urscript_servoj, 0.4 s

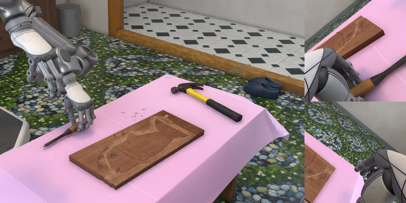R joints 93 39 -63 85 -115 87 -116, 674 -6 270, 0 0 -100, 100 0 0, 104, tips 9 -10 133, 25 112 135, 7 113 135, -11 113 131. L joints 32 40 -45 126 20 -94 64, 579 169 20, 0 -1 -100, -100 0 0, 20, tips 15 -29 134, 26 -65 135, 6 -65 135, -11 -64 131. Torso joints 303. Camera 1447 -535 704, -54 70 -47, 78 63 3
servoj([1.6304, 0.6856, -1.0920, 1.4912, -2.0109, 1.5243, -2.0270]) # right
rq_move(0) # right
set_thumb([0.009, -0.010, 0.133]) # right
set_index([0.025, 0.112, 0.135]) # right
set_middle([0.007, 0.113, 0.135]) # right
set_ring([-0.011, 0.113, 0.131]) # right
servoj([0.5614, 0.7028, -0.7874, 2.2009, 0.3566, -1.6378, 1.1151]) # left
rq_move(206) # left
set_thumb([0.015, -0.029, 0.134]) # left
set_index([0.026, -0.065, 0.135]) # left
set_middle([0.006, -0.065, 0.135]) # left
set_ring([-0.011, -0.064, 0.131]) # left
set_torso([0.303])

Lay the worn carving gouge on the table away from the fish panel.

servoj([1.6168, 0.6779, -1.0990, 1.4791, -2.0259, 1.5059, -2.0197]) # right
servoj([0.5622, 0.7031, -0.7868, 2.2015, 0.3578, -1.6386, 1.1150]) # left
rq_move(202) # left
set_thumb([0.015, -0.027, 0.134]) # left
set_index([0.025, -0.065, 0.135]) # left
set_middle([0.006, -0.066, 0.135]) # left
set_ring([-0.011, -0.065, 0.131]) # left
